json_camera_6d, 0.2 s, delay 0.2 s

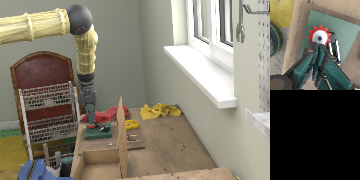R -218 143 2040, 9 97 24, 99 -11 5, 2. Base. Camera 720, -9 -96 -25
{"arm": {"position": [-0.218, 0.143, 2.040], "rotation": [-0.074, -0.238, 0.968, 0.993, -0.108, 0.050], "gripper": 0.002}, "base": [0.000, 0.000, 0.000]}

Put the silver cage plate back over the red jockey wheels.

{"arm": {"position": [-0.219, 0.143, 2.040], "rotation": [-0.075, -0.240, 0.968, 0.993, -0.108, 0.050], "gripper": 0.018}, "base": [0.000, 0.000, 0.000]}
